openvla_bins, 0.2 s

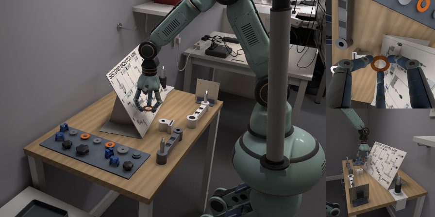R -62 -5 1315, -5 88 47, -80 -32 50, 38, tips 0 -28 146, 23 13 146, -24 14 146. Base. Camera 1529, 5 -88 -48

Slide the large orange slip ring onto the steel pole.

135 100 153 128 128 128 43 128 128 128 128 128 128 128 128 128 128 128 128
